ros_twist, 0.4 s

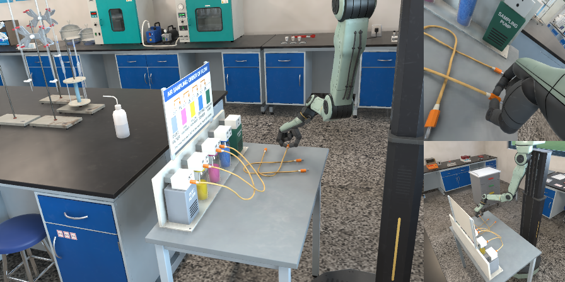R 401 -364 30, 1 7 -100, 100 -3 0, 0, tips 22 42 128, 24 68 131, 8 54 76, -13 52 67. Base. Camera -85 1458 895, 41 -82 -39, -91 -41 -9

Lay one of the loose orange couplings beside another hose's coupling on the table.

twist: {linear: {x: -0.128, y: 0.080, z: 0.023}, angular: {x: 0.01, y: 0.00, z: -0.65}}
gripper: {position: 0.000}
thumb: {thumb_x: 0.000, thumb_y: 0.000, thumb_z: 0.000}
index: {index_x: 0.000, index_y: 0.000, index_z: 0.000}
middle: {middle_x: 0.000, middle_y: 0.000, middle_z: 0.000}
ring: {ring_x: 0.000, ring_y: 0.000, ring_z: 0.000}
cmd_vel: {linear: {x: 0.000, y: 0.000}, angular: {z: 0.000}}
